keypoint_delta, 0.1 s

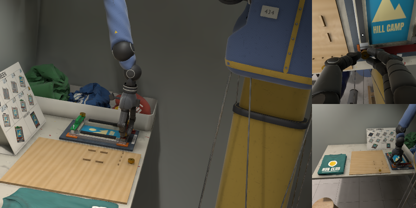R -29 730 2005, 0 100 0, 26 0 97, 13, tips 0 -19 177, 15 18 178, -15 17 178. Camera 803, 4 28 96, 99 -15 0

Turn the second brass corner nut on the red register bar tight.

R499500501495501516504501483t500513495i500491497m500492497
